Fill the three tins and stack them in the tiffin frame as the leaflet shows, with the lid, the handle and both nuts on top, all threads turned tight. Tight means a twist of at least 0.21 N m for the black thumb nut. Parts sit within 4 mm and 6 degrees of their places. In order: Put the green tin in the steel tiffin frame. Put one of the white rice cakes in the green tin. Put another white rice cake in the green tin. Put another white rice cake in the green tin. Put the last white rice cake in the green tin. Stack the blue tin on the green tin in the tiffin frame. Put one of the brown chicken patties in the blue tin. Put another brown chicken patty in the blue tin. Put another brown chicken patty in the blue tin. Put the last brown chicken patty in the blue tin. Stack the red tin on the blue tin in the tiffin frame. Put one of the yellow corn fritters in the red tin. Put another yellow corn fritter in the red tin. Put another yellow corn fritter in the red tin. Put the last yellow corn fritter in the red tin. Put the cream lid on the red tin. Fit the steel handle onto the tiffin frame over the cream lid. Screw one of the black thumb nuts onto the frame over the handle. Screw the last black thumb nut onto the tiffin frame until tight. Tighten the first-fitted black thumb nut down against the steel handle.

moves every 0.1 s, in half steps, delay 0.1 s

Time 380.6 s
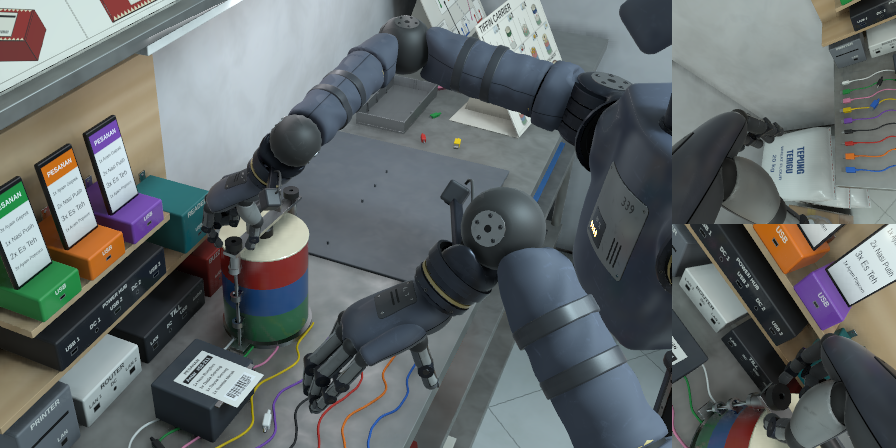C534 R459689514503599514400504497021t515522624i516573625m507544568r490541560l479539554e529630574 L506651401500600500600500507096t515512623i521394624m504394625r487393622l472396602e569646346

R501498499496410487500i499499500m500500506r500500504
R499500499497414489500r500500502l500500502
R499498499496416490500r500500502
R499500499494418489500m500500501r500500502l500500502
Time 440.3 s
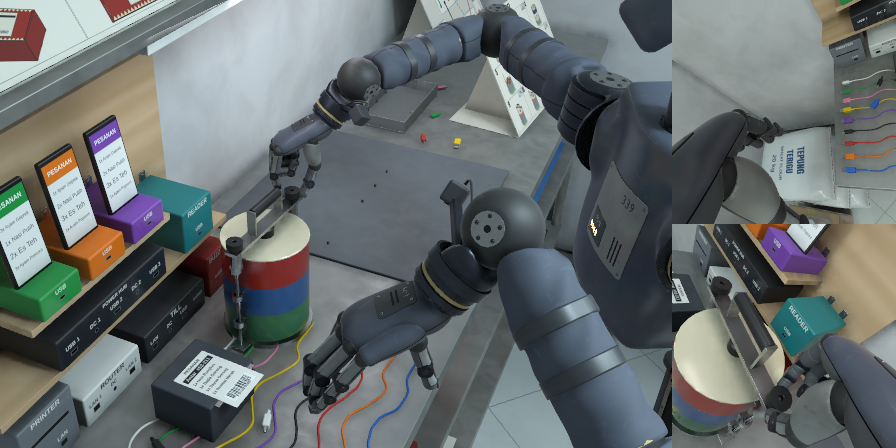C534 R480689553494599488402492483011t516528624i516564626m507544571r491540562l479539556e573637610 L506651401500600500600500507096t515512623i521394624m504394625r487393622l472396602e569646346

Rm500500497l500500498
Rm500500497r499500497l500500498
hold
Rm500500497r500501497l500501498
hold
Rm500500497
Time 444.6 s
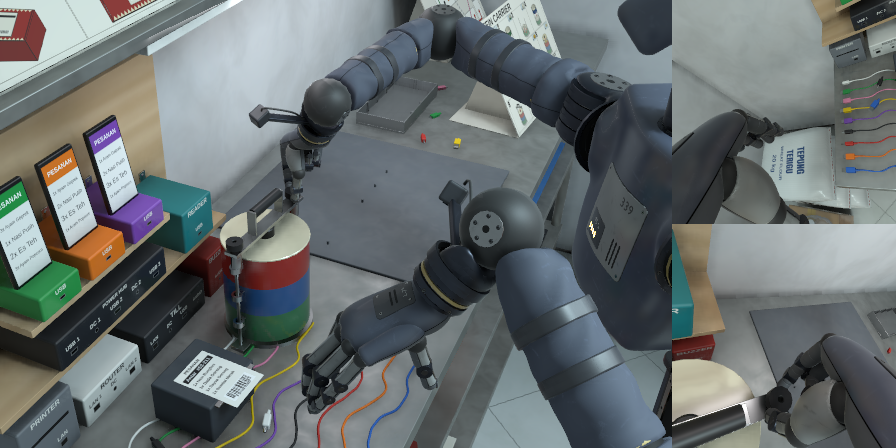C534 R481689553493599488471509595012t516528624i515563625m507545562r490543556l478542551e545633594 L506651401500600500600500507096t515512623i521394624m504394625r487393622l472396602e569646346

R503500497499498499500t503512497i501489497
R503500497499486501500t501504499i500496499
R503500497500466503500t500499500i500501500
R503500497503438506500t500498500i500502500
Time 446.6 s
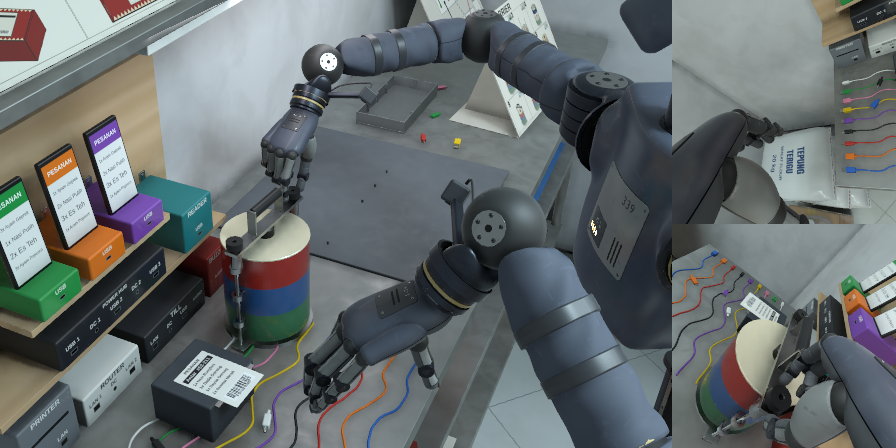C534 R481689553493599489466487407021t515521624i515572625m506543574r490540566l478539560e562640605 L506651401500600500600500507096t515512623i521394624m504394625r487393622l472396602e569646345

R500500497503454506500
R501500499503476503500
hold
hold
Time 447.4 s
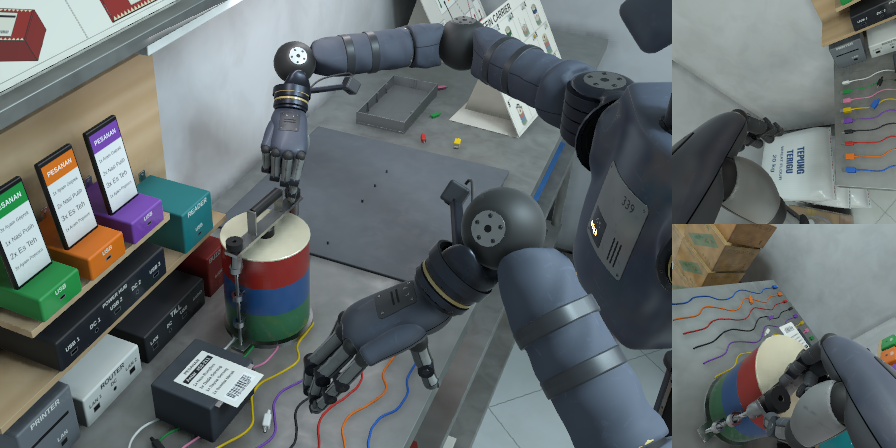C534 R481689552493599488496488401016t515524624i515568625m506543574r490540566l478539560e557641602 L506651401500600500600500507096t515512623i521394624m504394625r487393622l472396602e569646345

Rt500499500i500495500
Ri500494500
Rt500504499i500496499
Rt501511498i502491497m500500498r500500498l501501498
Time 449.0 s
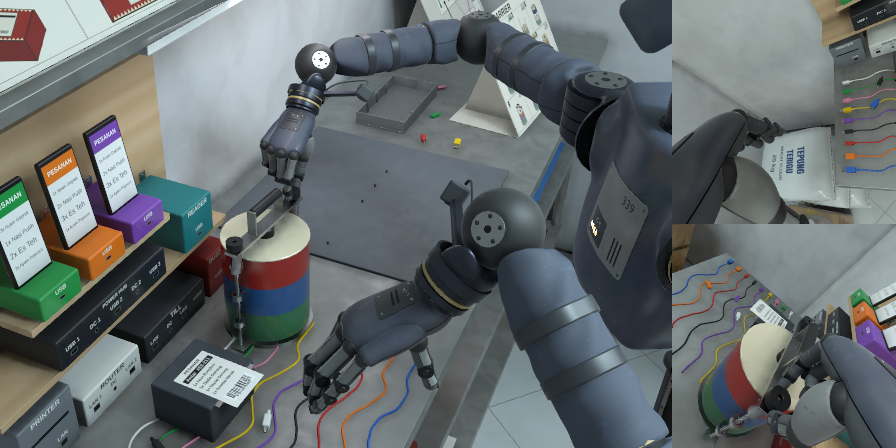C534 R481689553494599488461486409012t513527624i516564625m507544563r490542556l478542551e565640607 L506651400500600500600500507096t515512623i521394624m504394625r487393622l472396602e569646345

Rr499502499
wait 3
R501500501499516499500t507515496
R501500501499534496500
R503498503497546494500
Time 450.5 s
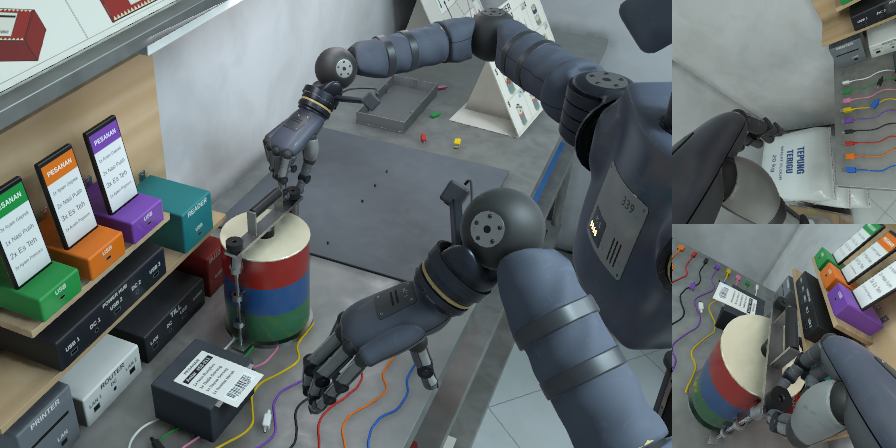C534 R481689553494599488431487429012t513527624i516564626m507545563r490543555l478542551e571639609 L506651400500600500600500507096t515512623i521394624m504394625r487393622l472396602e569646345

Rt499498500i500502500
R501500501t500497500i500503500
Rt500496500i500503500
Rt501497500i499505499m500499505r500498504l501498503
Rm500498507l500499503
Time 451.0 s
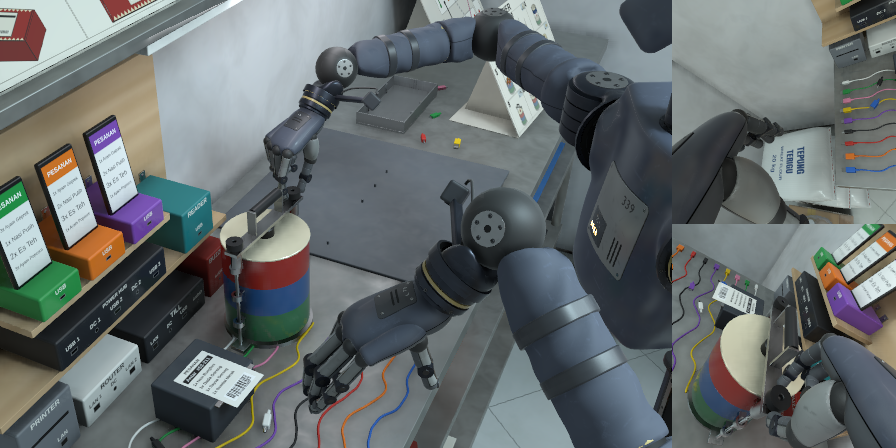C534 R481688553494599488431487429018t513524624i516568626m507545563r490543556l478542551e571639609 L506651401500600500600500507096t515512623i521394624m504394625r487393622l472396602e569646345

Rt502499500i499503500m500499507r500498507l501498505
Rm500500506r500500504l500499503
Rr500500502
Rm499501503r500500502l500500502
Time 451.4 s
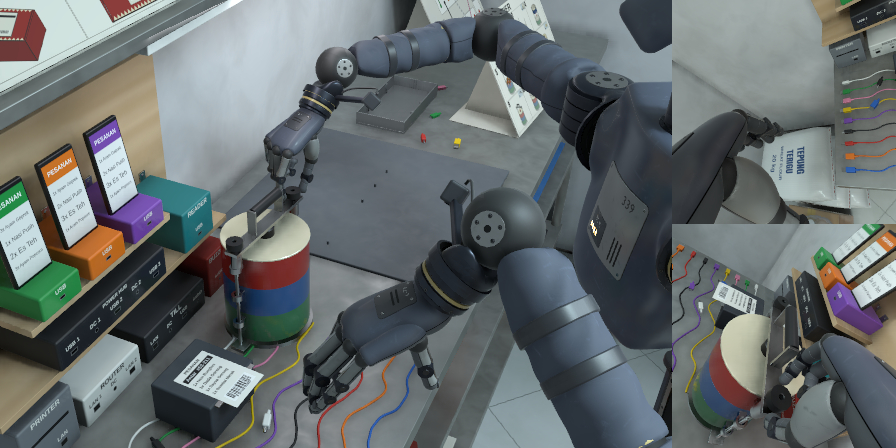C534 R481689553494599488431487429020t515523624i515572625m507543572r490541562l478539556e571639609 L506651401500600500600500507096t515512623i521394624m504394625r487393622l472396602e569646345

R500500500500502500500t500503500i500496500r500499504l501500503
Rt500504501i500495500m500500501
Ri500495500
Rt500504500i500494500
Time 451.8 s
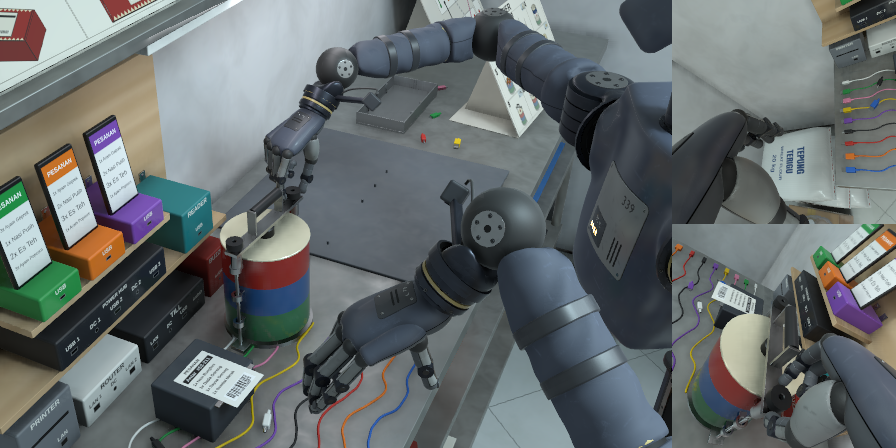C534 R481689553494599488430487430016t515525625i515569626m506544574r490540566l479539559e571639609 L506651401500600500600500507096t515512623i521394624m504394625r487393622l472396602e569646345

Rt500506500i500494500
Ri500497500
Rt501507498i501492498r500500499
Rt502520493i503479492m500500497r500500497l500500498
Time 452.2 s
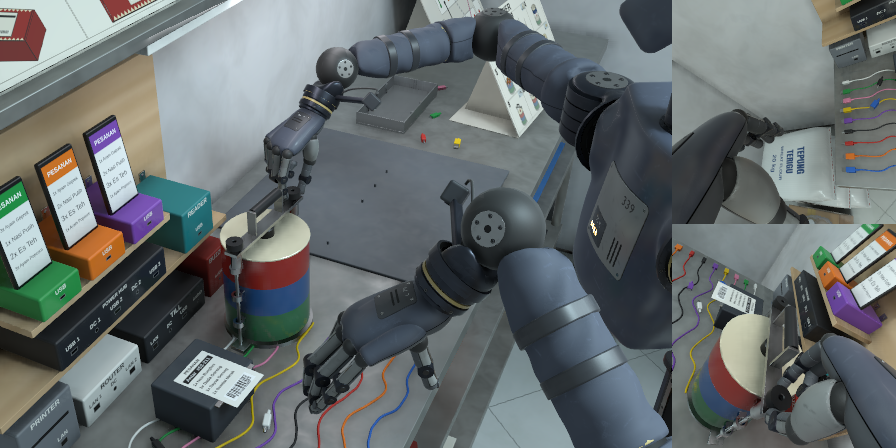C534 R481689553494599488430487430010t515529624i515565626m507543573r490540565l479539559e571639609 L506651401500600500600500507096t515512623i521394624m504394625r487393622l472396602e569646345

Rt504531487i506468486
Rt504534485i507466484m500500497r500500497l501500497
R501498501500502500500t504535485i507466484m500500497r500500497
R500498500499514499500t504534485m500500497r500500497l501501498
R500500500497532497500m500500497r500500497l500500498
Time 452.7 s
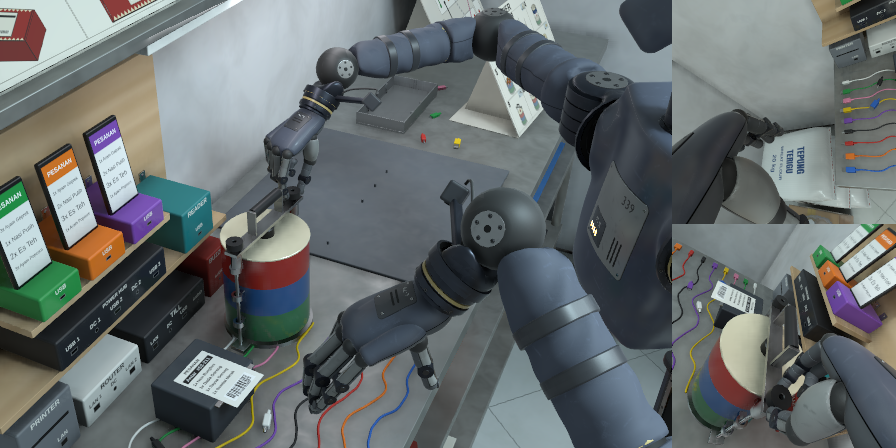C534 R481689553494599488427488433009t514530624i515564625m507544569r490540561l479540556e572639609 L506651400500600500600500507096t515512623i521394624m504394625r487393622l472396602e569646345

R501500501497550494500m500500497r500500497l500500498
R500500503496560493500
R497498503496546496500m500500497r500501498l500501498
R499498504499522499500
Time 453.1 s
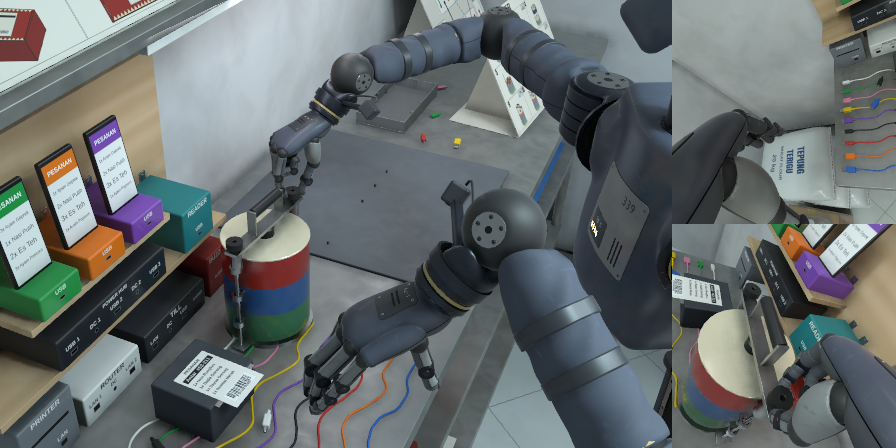C534 R481689552494599488408490463009t510530624i515564625m507544566r490540559l479540553e574639610 L506651400500600500600500507096t515512623i521394624m504394625r487393622l472396602e569646345

Rt510534485m500500497r500501498l500501498
hold
Rt511534485m500501498r500501499l500501499
R500500503499508499500
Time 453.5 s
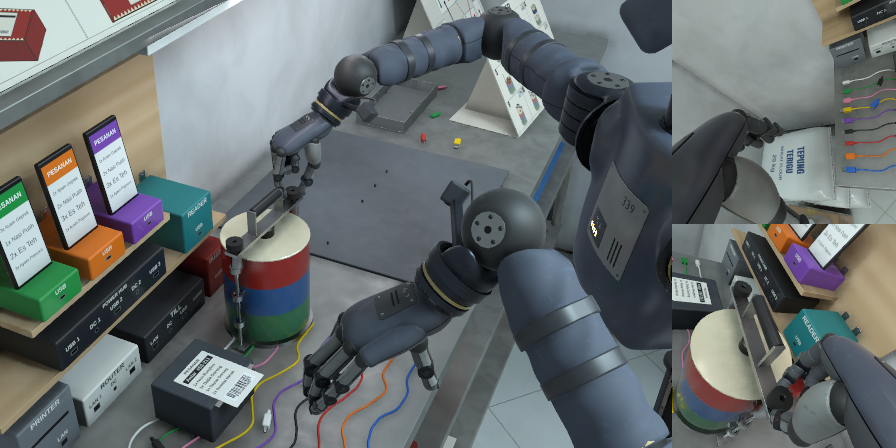C534 R481689552494599488407490466009t510530624i516564625m507544563r490541557l478541551e574639610 L506651400500600500600500507096t515512623i521394624m504394625r487393622l472396602e569646345

R499500504497520497500
R499500504497526497500t512534485i506467484r499502499
R500500503499528496500e496492499 Le500498500
R500500503500522497500 Le497504503
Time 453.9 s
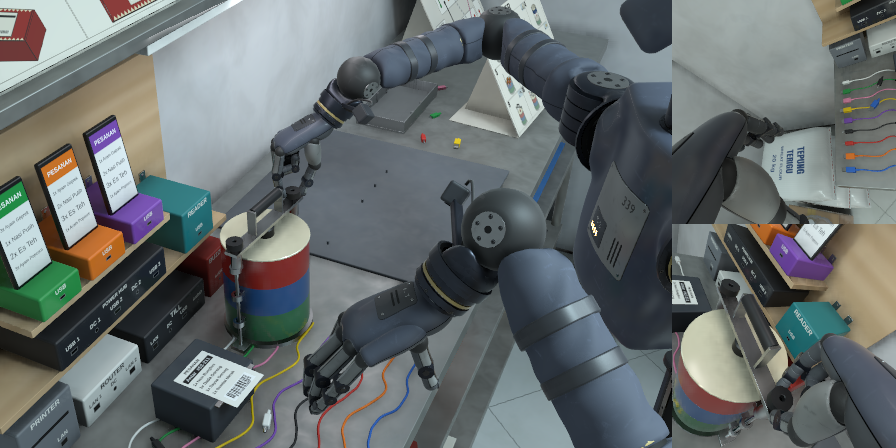C534 R481689552494599487402491482009t510530624i516564625m507545562r490543556l478542551e574638610 L506651400500600500600500507096t515512623i521394624m504394625r487393622l472396602e569646345

Rt513534485
hold
hold
R500500503499512499500
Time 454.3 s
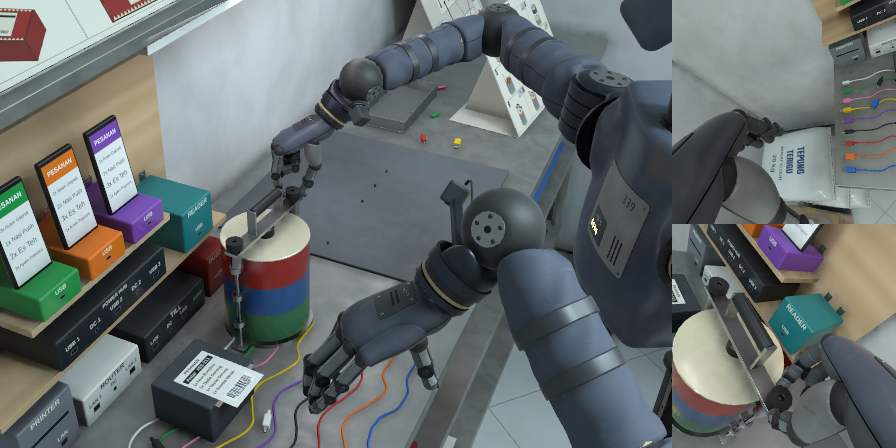C534 R481689553493599488401492486010t512529624i516563625m507545562r490543556l478542551e573637610 L506651400500600500600500507096t515512623i521394624m504394625r487393622l472396602e569646346

R501500501497526497500
R501500501499530496500t511535484
R501500501499528496500
hold
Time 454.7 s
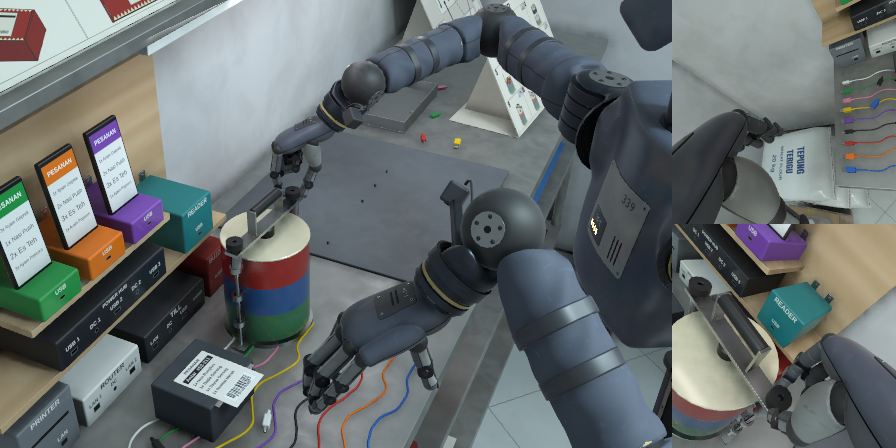C534 R481689553493599488400494505010t513529624i516563625m507545562r490543556l478542551e571637609 L506651400500600500600500507096t515512623i521394624m504394625r487393622l472396602e569646346

R501498501499506499500
hold
hold
R501498501500516497500
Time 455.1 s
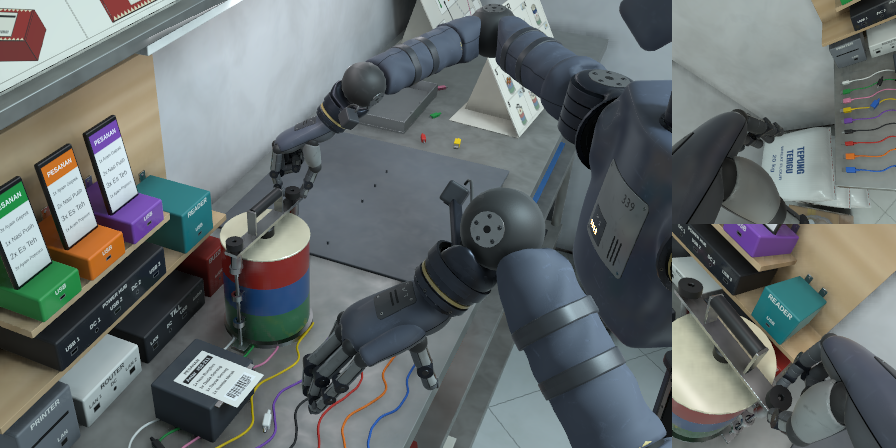C534 R481689553493599487400494507010t513529624i516564625m507545562r490543556l478542551e571637609 L506651400500600500600500507096t515512623i521394624m504394625r487393622l472396602e569646346

R501500501499530496500t512535484
R500500500499536496500
R500498500499534496500
R501498499497522497500
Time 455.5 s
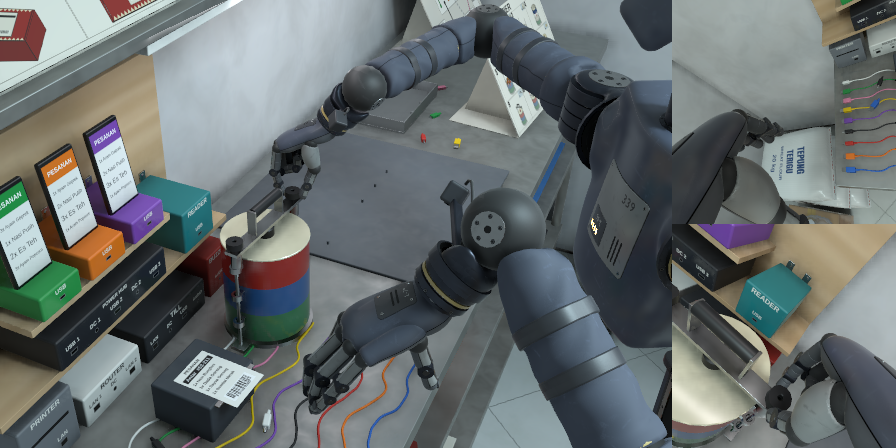C534 R481689553493599488405497531010t515529624i516563625m507545562r490543556l478542551e567637607 L506651400500600500600500507096t515512623i521394624m504394625r487393622l472396602e569646346

hold
Ri505468485
hold
R503500500500504497500
R503500500499516496500
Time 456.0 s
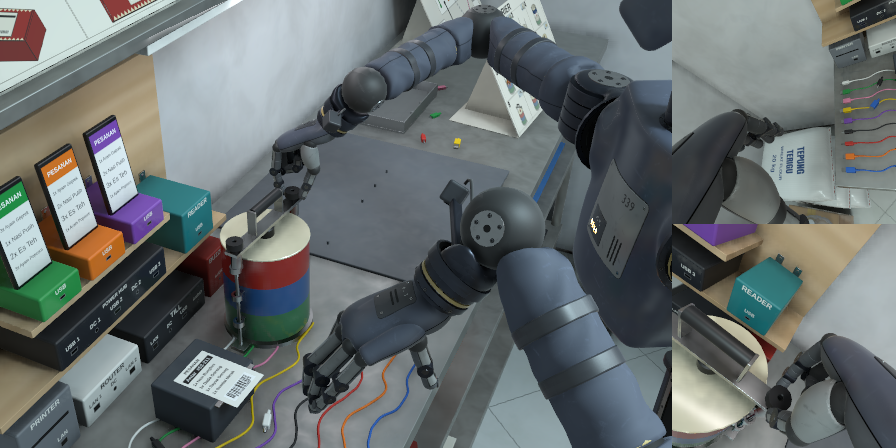C534 R481689553493599488406497534010t515529624i516563625m507545562r490543556l478542551e566637607 L506651401500600500600500507096t515512623i521394624m504394625r487393622l472396602e569646346

R501498499499530496500
R501500499497538494500
R501500499497540494500e468490484 Le500498500
R501498499499526496500
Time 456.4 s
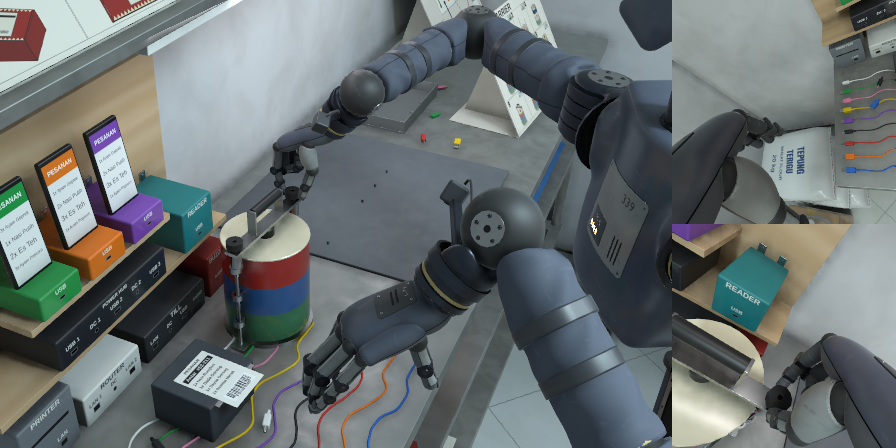C534 R481689553493599487416501554010t514529624i516563625m507545562r490543556l478542551e560636604 L506651401500600500600500507096t515512623i521394624m504394625r487393622l472396602e569646346

Rt512536483
hold
R503500500499502499500
hold
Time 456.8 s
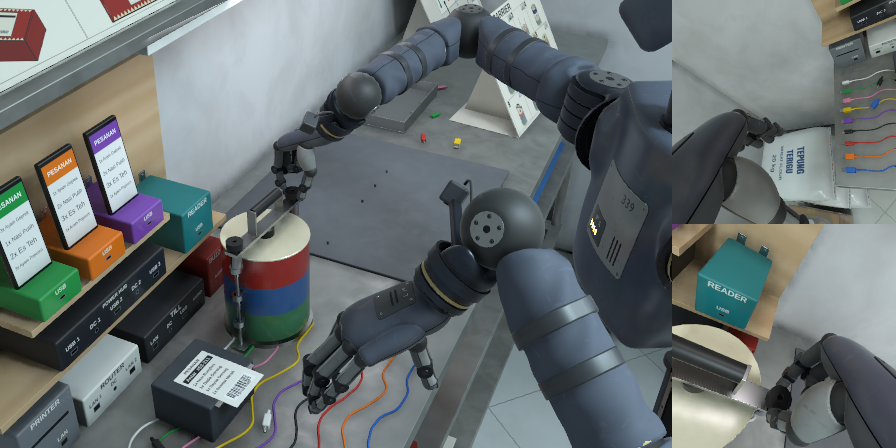C534 R481689553493599488420501560010t514529624i516563625m507545562r490543556l478542551e559636604 L506651401500600500600500507096t515512623i521394624m504394625r487393622l472396602e569646346

hold
R501498499499516496500
R501498499497532494500
R501500499496538493500
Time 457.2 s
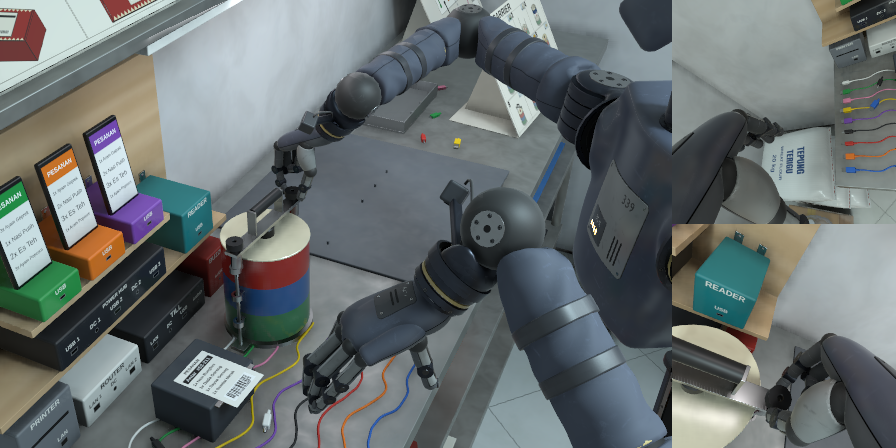C534 R481689553493599488425503566010t514529624i517563625m507545562r490543556l478542551e557635602 L506651401500600500600500507096t515512623i521394624m504394625r487393622l472396602e569646346

R501500499497538494500
R501500499497524497500t513536483
hold
hold
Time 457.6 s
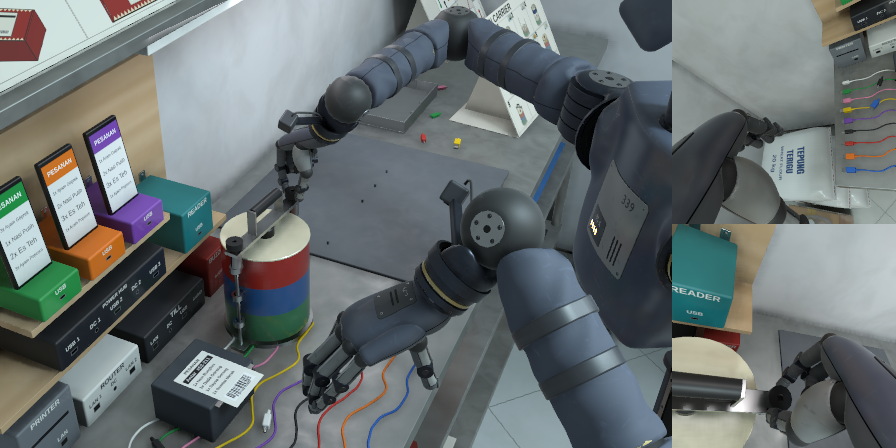C534 R481689553492599488439505579010t514529624i517563625m507545562r490543556l478542551e553635600 L506651401500600500600500507096t515512623i521394624m504394625r487393622l472396602e569646346

R501500499499518496500
R501500499497534494500e475488480
R501500499496546493500 Le500500500
R501498499494548491500e468500476
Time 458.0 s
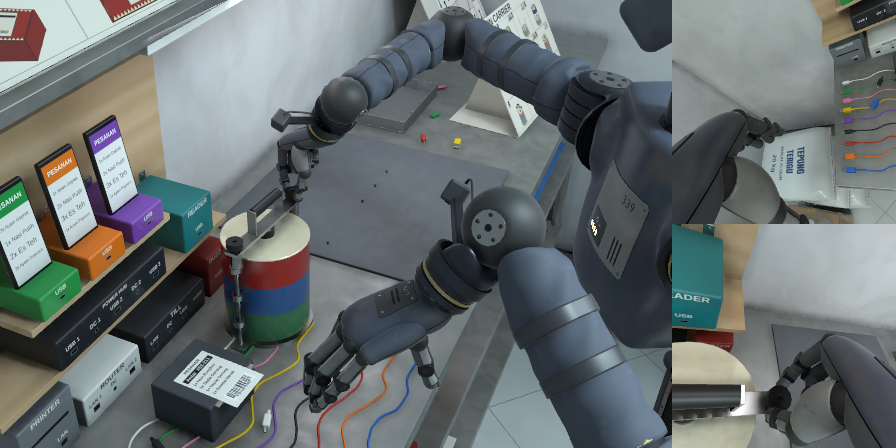C534 R481689553492599488453507588010t515529625i517563625m507545562r490543556l478542551e549633597 L506652401500600500600500507096t515512623i521394624m504394625r487393622l472396602e569647346

R501500499496532496500
R501500499497514497500t511528489i503476490
Rt504510498i500491498
Rt500499500i500501500
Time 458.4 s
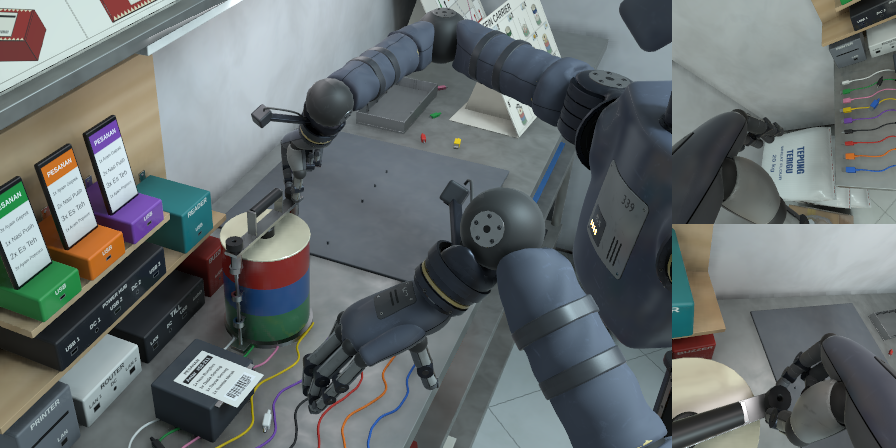C534 R481689553493599488471509595011t515528625i517563625m507545562r490543556l478542551e546634594 L506651401500600500600500507096t515512623i521394624m504394625r487393622l472396602e569646346

Rt500498500i499502500
Rt501497500i500503500
Rt501496500i500503500
Rt501494500i500507500m500499505r500498504l501498503
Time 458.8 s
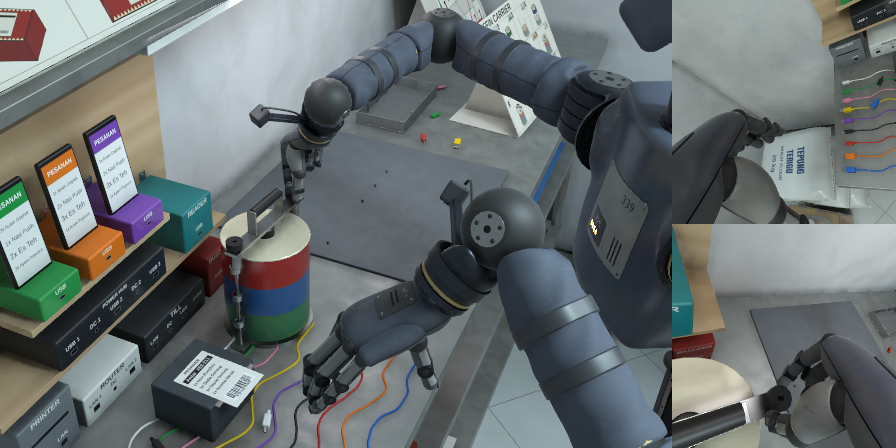C534 R481689553493599488471510595016t515525625i517567626m507545562r490543556l478542551e545634594 L506651400500600500600500507096t515512623i521394624m504394625r487393622l472396602e569646346

Rt500496500i499508500m500499506r500499504l500499503
Rt500498500i499503500m500500506r500498507l501498505
Rt500500499i499499500m499500506l500499503
Rm499500506r500500503
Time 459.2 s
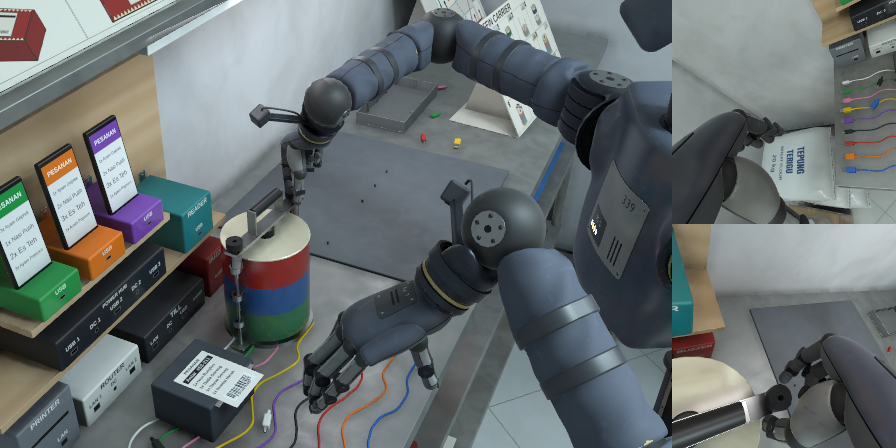C534 R481689553493599487471510595023t515521625i516573626m507544569r490541562l478540556e545634594 L506651401500600500600500507096t515512623i521394624m504394625r487393622l472396602e569646346

Rt500501500r500500502l500500502
Rm500500502r500500502
hold
Rr500500501l501500501
R500500500501498501500r500500501l501500501
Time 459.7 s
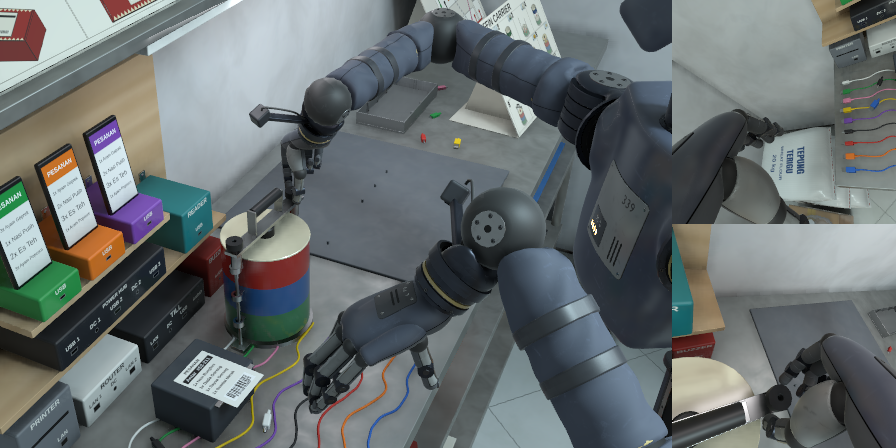C534 R481689553493599487471510595021t515522625i515572626m506543574r490540565l478539558e545634594 L506651401500600500600500507096t515512623i521394624m504394625r487393622l472396602e569646346

R500500500500484503500
R501500501501466504500l500500501
R501500501504444507500
R501500501504424510500
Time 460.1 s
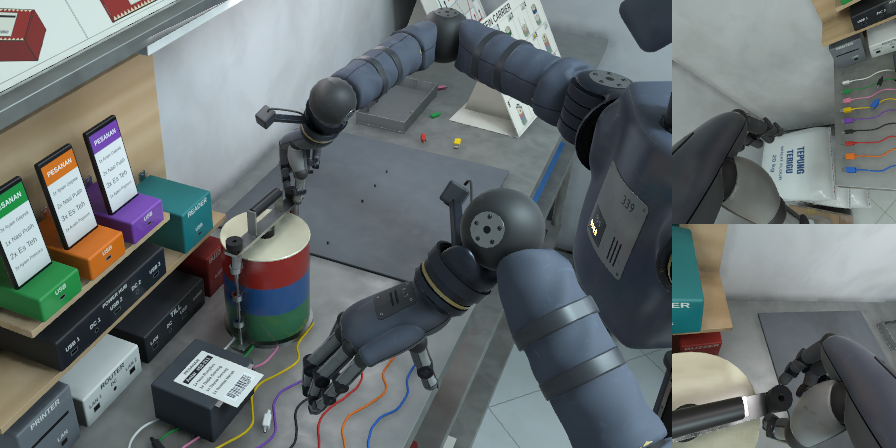C534 R481689553493599487454508588021t515522625i515572626m506543574r490540566l479539559e551635598 L506651400500600500600500507096t515512623i521394624m504394625r487393622l472396602e569646346

R501500501506416511500e569506544
R501498501506414511500
R500498500506414511500
R500500500506416511500
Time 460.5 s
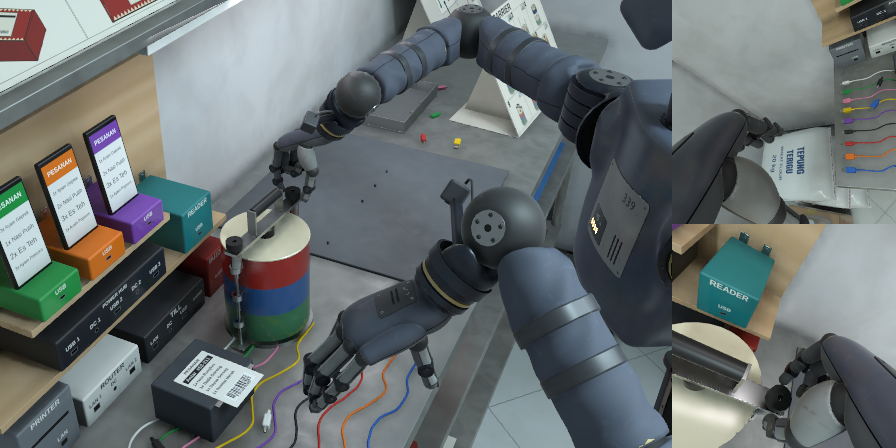C534 R481689553494599488410500544021t515522625i515572626m506543574r490540566l478539560e565637607 L506651401500600500600500507096t515512623i521394624m504394625r487393622l472396602e569646345

R500500500504434510500
R499498501501456507500
R499498501499478504500
hold
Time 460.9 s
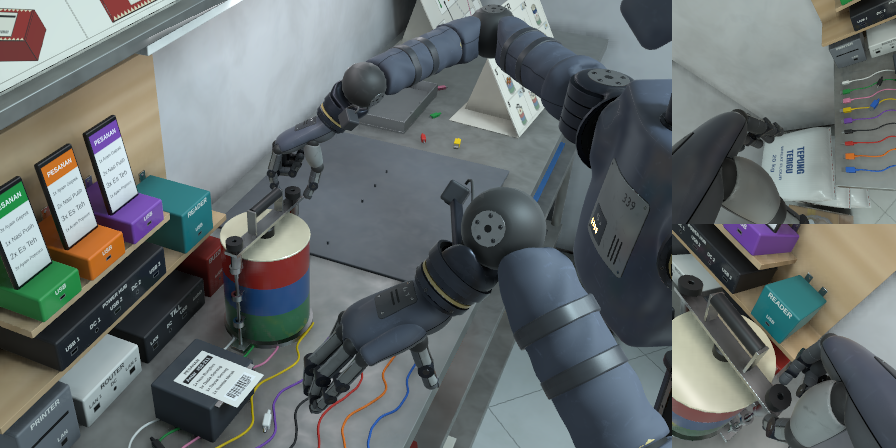C534 R481689553493599488400494502021t515522625i515572626m506543574r490540566l478539560e572638609 L506651401500600500600500507096t515512623i521394624m504394625r487393622l472396602e569646345

hold
R500500500500500500500t500505500i500495500
hold
Rt500505500i500494500
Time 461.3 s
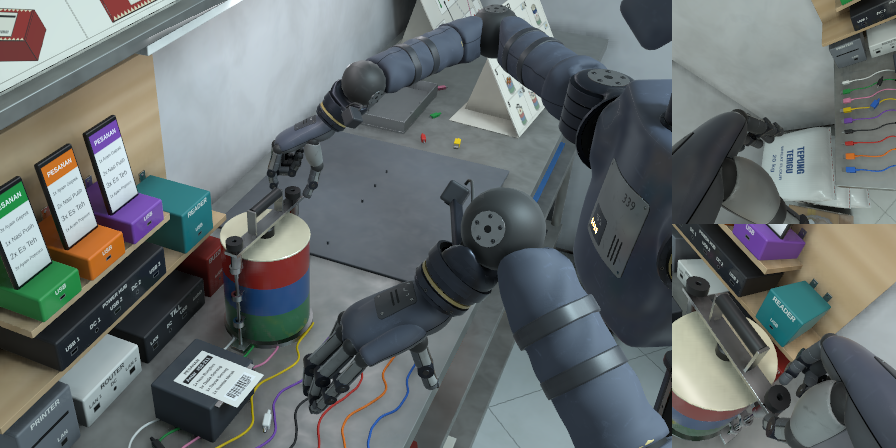C534 R481689553493599488400493501017t515524625i515570626m506543574r490540566l478539560e572638609 L506651400500600500600500507096t515512623i521394624m504394625r487393622l472396602e569646345

Rt500505500i500494500
Rt499500500i500494500
Rt500502499i500498499
Rt501515495i502486495m500500499r500500499l501500499
